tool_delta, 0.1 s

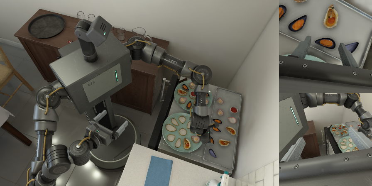R -107 835 402, 55 24 80, 83 -17 -52, 110. L 444 1234 459, 60 80 -6, -10 0 -99, 70. Base. Camera 1256, 0 84 54, 100 0 0

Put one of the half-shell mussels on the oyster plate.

R500500501 L498501505500500500500 B500500500
